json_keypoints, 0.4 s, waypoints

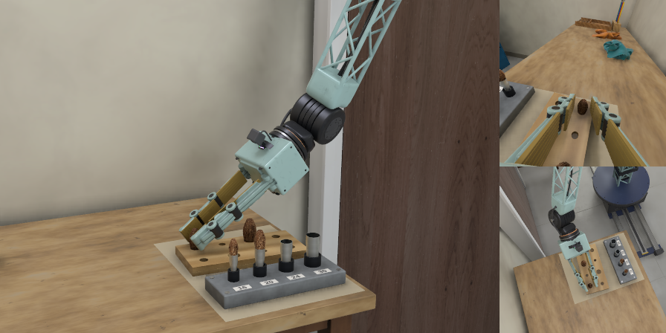R 854 -605 830, 81 7 -58, 9 -100 0, 37. Camera 1323 561 1311, -43 -86 -27, -90 44 1
{"arm": {"points": [756.4, -613.7, 899.6, 851.5, -576.9, 830.3, 856.3, -633.3, 830.1]}}

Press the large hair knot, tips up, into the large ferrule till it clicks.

{"arm": {"points": [756.2, -613.5, 899.5, 852.9, -595.1, 830.1, 854.6, -615.0, 830.0]}}
